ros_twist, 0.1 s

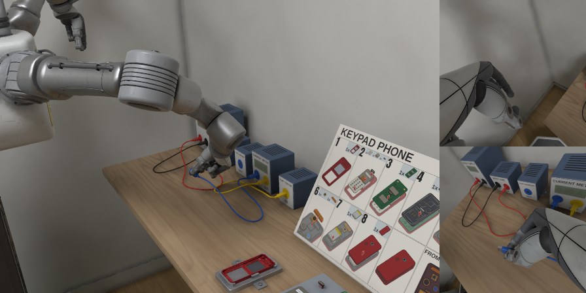R 468 -266 99, -57 54 -62, 82 37 -43, 0, tips 17 40 135, 18 58 136, 7 48 68, -11 46 60. L 288 128 432, 5 -7 -100, -35 -93 4, 10, tips 17 -32 122, 18 -69 123, 7 -47 80, -11 -43 71. Base. Camera 4 -1395 670, 40 83 -38, 88 -46 -8

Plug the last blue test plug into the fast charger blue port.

right_twist: {linear: {x: 0.061, y: 0.034, z: 0.006}, angular: {x: 0.01, y: 0.42, z: -0.54}}
right_gripper: {position: 0.000}
right_thumb: {thumb_x: -0.004, thumb_y: 0.015, thumb_z: -0.015}
right_index: {index_x: 0.004, index_y: -0.021, index_z: -0.015}
right_middle: {middle_x: 0.000, middle_y: 0.000, middle_z: 0.000}
right_ring: {ring_x: 0.000, ring_y: 0.000, ring_z: 0.000}
left_twist: {linear: {x: 0.000, y: 0.000, z: 0.000}, angular: {x: 0.00, y: 0.00, z: 0.00}}
left_gripper: {position: 0.010}
left_thumb: {thumb_x: 0.000, thumb_y: 0.000, thumb_z: 0.000}
left_index: {index_x: 0.000, index_y: 0.000, index_z: 0.000}
left_middle: {middle_x: 0.000, middle_y: 0.000, middle_z: 0.000}
left_ring: {ring_x: 0.000, ring_y: 0.000, ring_z: 0.000}
cmd_vel: {linear: {x: 0.000, y: 0.000}, angular: {z: 0.00}}
